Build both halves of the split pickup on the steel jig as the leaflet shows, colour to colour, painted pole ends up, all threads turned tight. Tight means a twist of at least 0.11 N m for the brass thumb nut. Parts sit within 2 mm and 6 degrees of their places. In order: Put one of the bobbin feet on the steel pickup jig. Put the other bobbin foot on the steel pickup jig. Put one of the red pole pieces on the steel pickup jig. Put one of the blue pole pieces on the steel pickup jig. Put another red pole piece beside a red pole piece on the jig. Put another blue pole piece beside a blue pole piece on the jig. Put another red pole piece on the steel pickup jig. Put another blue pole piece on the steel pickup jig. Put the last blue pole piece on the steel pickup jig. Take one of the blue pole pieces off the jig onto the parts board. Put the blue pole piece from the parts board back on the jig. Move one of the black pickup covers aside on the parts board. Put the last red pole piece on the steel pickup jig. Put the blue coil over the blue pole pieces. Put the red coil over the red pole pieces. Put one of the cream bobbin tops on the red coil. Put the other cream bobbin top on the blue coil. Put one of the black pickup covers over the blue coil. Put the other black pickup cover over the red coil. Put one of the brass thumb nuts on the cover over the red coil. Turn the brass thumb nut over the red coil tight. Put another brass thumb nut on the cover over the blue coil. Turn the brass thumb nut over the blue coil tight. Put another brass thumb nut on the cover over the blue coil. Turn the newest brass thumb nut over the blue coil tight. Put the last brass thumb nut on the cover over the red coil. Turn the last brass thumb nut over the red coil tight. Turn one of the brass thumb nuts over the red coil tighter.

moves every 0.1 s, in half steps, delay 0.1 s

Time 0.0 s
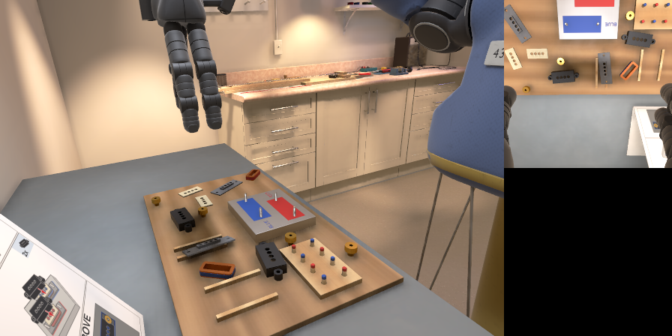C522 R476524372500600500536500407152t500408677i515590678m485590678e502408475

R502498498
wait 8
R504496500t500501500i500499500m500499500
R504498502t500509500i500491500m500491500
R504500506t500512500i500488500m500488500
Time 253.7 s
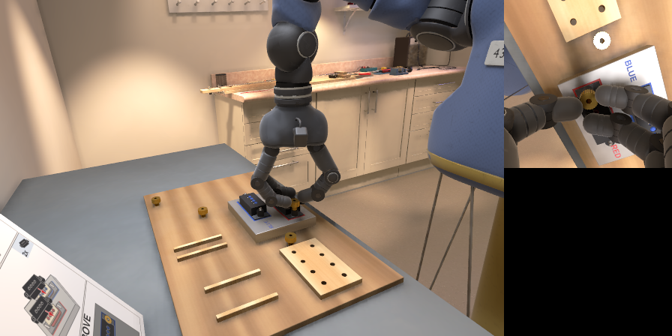C522 R516570377500600500401500512005t500483658i515516661m485506657e485433468

R506498496500592500500t500511494i500488494m500496498
R506498496500592500500t500512493i500487494e498506500
R506498496500592500500t500513492i500485493m500496498
R504498494500592500500i500485492
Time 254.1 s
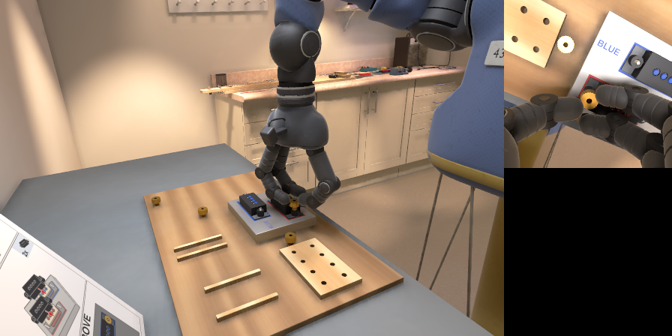C522 R517570377500600500432500574003t500484659i515516661m485502656e485434467

R504498494500592500500t500515492i500483492m500496499e498506502
R504498494500592500500t500515491
R502498494500592500500e498508502
R502500496500592500500
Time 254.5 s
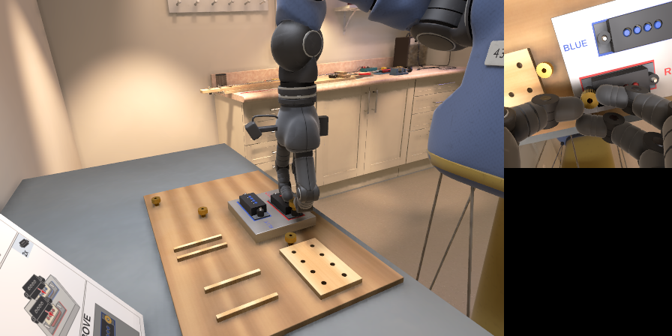C522 R518570376500600500496500600001t500485659i515517661m485499655e484435466

R502500496500592500500e496508502
R502500496500592500500
R502500496500592502500
R502500496500592500500e498510506
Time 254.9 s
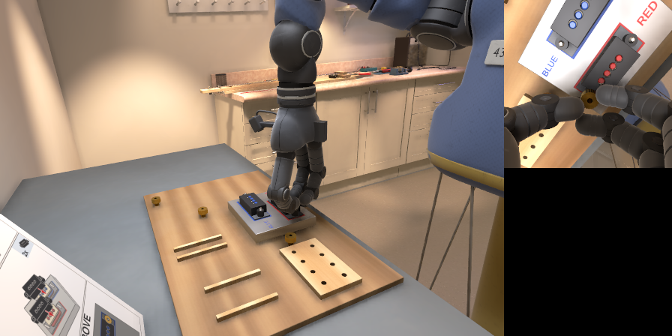C522 R517570374500600500569500572001t500485659i515517661m485499655e483437465

R500500496498594500500
R500498498498596500500e500510510
R500498498500596500500
R500500498500596500500
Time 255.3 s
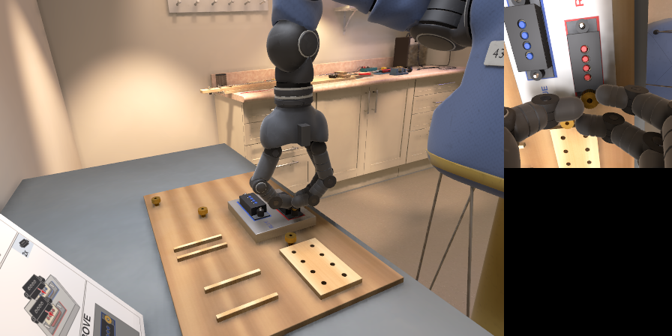C522 R516570374500600500598500517001t500484659i515517661m485499655e483437466

R500500498500596500500e498510508
R500500500500596500500
R502498498500582502500i500482490
R502498498500544500500
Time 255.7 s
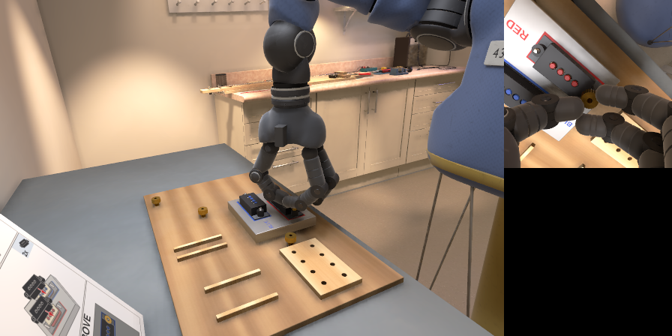C522 R515570375500600500585500448001t500484659i515517661m485499655e483439467

hold
hold
R502498498500500500500
hold
hold
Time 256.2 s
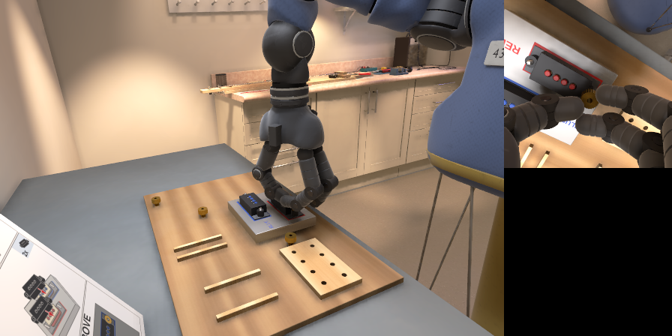C522 R515570375501600500578500438001t500484659i515517662m485499655e482440467

hold
R502498498
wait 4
Rt500508495i500489495m500499499
Rt500501500i500499500m500499500
Rt500499500i500501500m500501500
Rt500497500i500503500m500503500
Rt500496500i500504500m500505500
Rt500493500i500507500m500512502
